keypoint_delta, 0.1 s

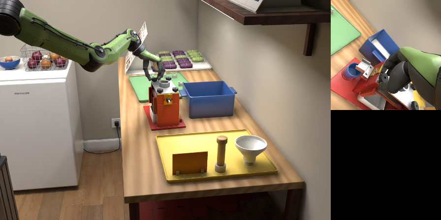R -56 569 1666, 9 98 -18, 97 -5 25, 25, tips 15 26 124, 24 66 125, 6 66 125, -10 40 66. Base. Camera 763, 0 40 91, 100 1 0

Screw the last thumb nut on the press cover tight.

R500500500506500502495500499t500500500i500495500m500495500r500500500
